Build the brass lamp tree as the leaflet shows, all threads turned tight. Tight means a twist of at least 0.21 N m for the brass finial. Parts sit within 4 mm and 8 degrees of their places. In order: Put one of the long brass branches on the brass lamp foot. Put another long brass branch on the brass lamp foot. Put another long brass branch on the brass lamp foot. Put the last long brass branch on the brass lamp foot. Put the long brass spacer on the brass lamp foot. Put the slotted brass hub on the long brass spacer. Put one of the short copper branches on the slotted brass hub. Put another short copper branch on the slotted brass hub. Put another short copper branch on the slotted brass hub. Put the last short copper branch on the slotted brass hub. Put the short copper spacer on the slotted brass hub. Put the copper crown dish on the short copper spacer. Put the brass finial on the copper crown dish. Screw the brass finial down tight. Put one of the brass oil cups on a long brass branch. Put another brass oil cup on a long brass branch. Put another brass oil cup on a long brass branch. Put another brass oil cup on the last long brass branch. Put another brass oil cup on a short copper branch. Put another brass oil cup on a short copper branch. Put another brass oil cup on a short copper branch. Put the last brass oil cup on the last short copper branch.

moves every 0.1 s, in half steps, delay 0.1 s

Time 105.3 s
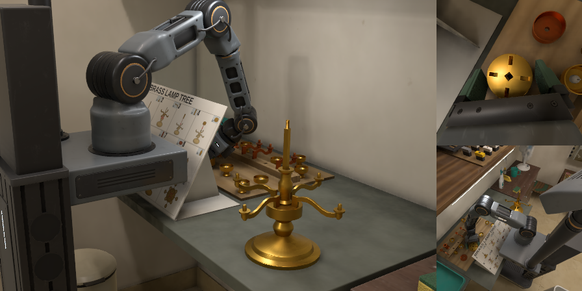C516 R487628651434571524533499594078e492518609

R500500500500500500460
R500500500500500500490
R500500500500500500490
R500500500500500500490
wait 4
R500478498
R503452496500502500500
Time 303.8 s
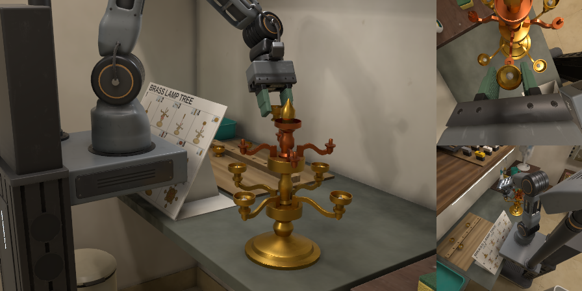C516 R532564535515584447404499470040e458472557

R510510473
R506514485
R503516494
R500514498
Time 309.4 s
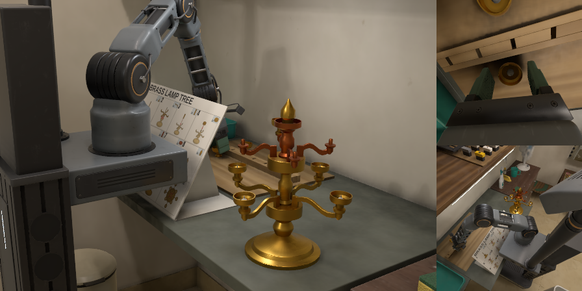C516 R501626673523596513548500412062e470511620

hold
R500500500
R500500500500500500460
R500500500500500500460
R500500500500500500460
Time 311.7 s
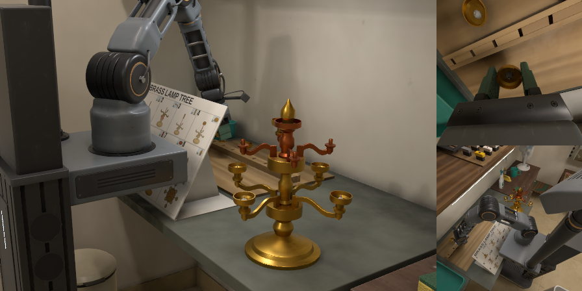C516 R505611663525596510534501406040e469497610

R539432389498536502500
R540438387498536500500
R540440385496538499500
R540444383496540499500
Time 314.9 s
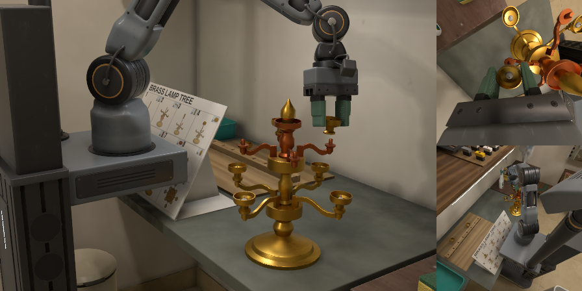C516 R556566510503597475405495471041e482482544

R501516496
hold
hold
hold
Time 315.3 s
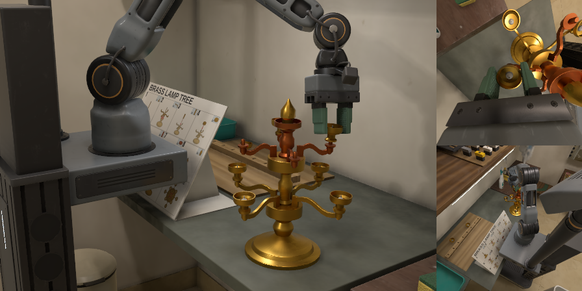C516 R557569509503597474404495471040e483483544

hold
R500508500
R500516500500500500514
R500514500
hold
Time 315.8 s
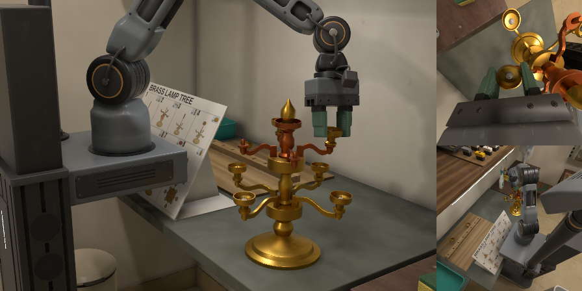C516 R557571509503597474405495471040e484483544

hold
hold
hold
hold
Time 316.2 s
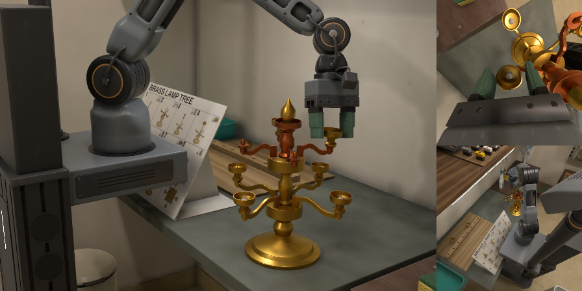C516 R557571509503597474405495471054e484483544

hold
R499480506
R498460514500498500500
R491452529500490498500
R484456550500482498500
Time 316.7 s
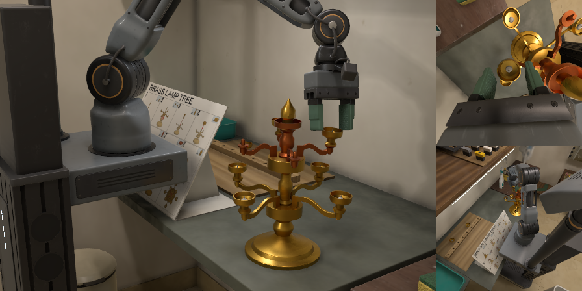C516 R556564512504597474405495468054e480481546

R475474583500472500500
R469492611500464500496
R466512626500458500500
R468522629502456498500
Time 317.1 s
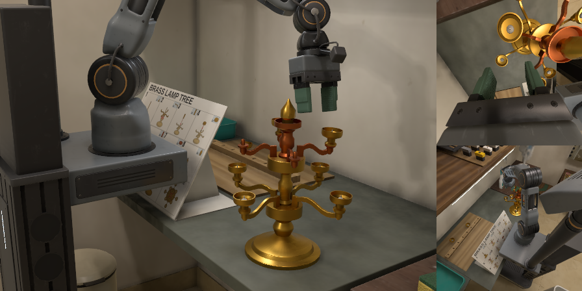C516 R550562533510596476416496447054e470475553

R472530631502454498500
R476534630502452500500
R478538630502452500500
R482542629502452498500
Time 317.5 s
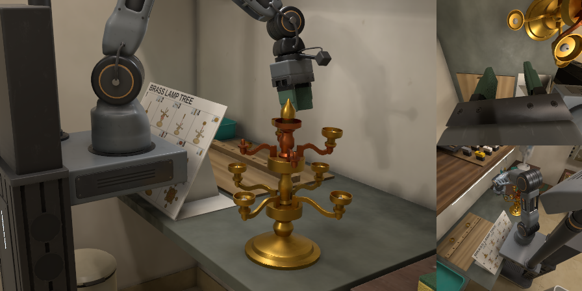C516 R545569559518596481438496422050e466474560

R486546631502448498500
R490548632504448501500
R492552632504448501500
R494554631504448499500
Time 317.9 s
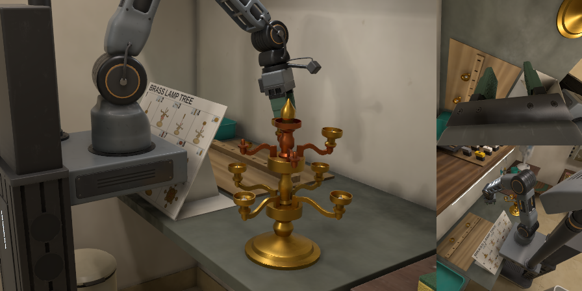C516 R542578587524596490470497405050e470476568

R499556627502450498500
R503560626502450500500
R506564622504452501500
R506568620504454501500
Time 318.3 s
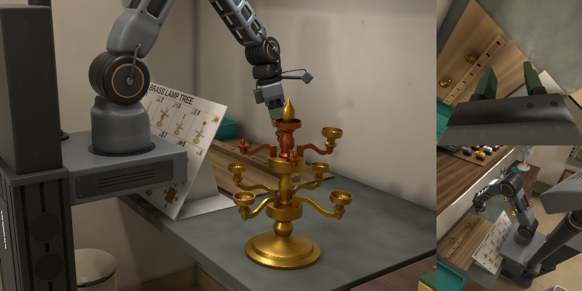C516 R542590613526596500505498400050e478483580

R510574617504456501500
R513580613502456500500
R515586601502460498500
R514586583504464499500
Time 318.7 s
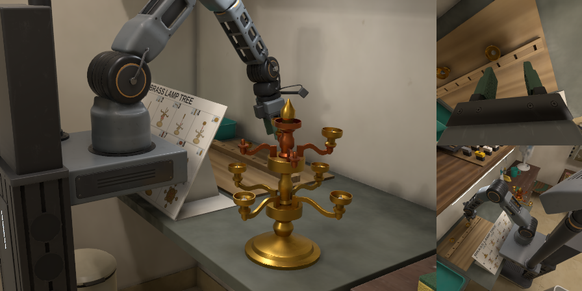C516 R544606636525597508535499406050e487497594

R510576554504474501500
R506558527502484500500
R505532509
R502512502
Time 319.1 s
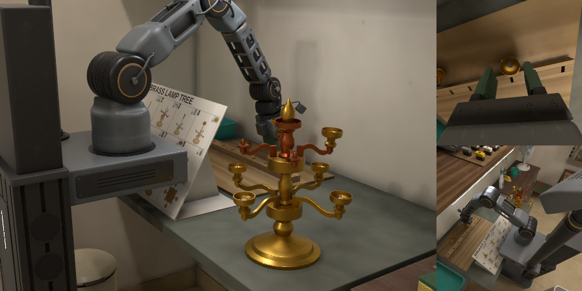C516 R546618643523596512547500412050e492506600

hold
hold
R504510501500496500500
R506520503500492500500
R506530503
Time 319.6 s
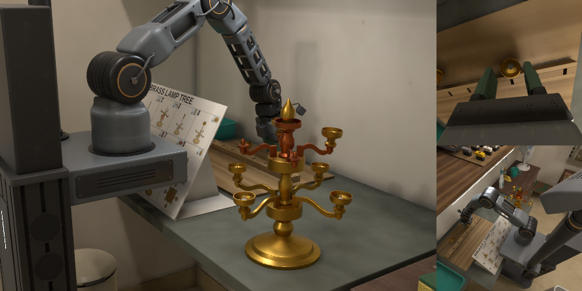C516 R546620643523596513549500413050e493508601

R504534503
R502532500
R500524500
hold
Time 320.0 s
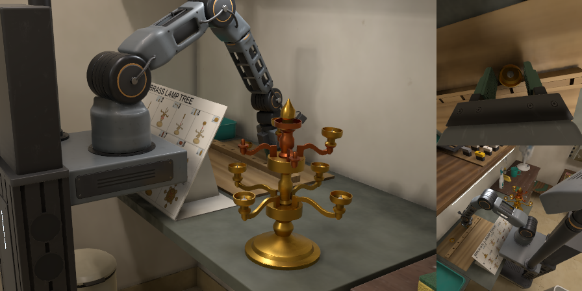C516 R547625644523596513550500414050e495512602

R500502500
R500500500500498500500
R500500500500498500460
R500500500500500500460
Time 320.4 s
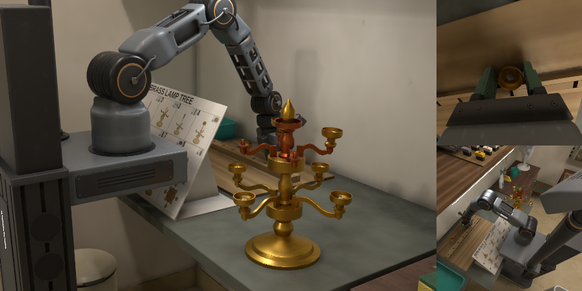C516 R547627644523596514551500414050e495513603

R500500500500500500460
hold
R500500500500500500460
R500500500500500500490
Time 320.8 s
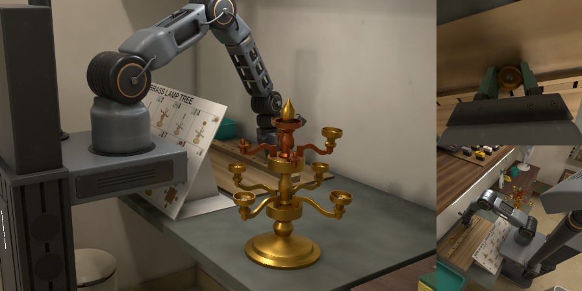C516 R547627644523596514551500414041e495513603

R500500500500500500490
R500500500500500500490
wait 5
R500480500
R498456498500502500500
R495428483502510500500
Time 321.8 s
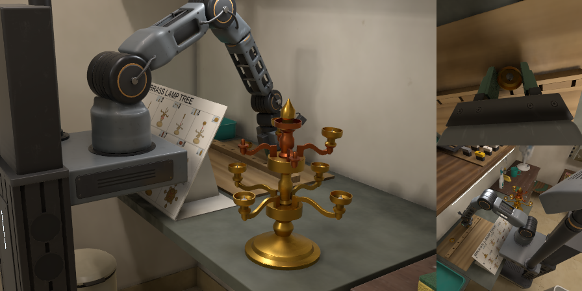C516 R547623644523596513550500414041e494510601

R489414464502518500500
R481406436500526500500
R473410415500532500500
R467416400500536500500
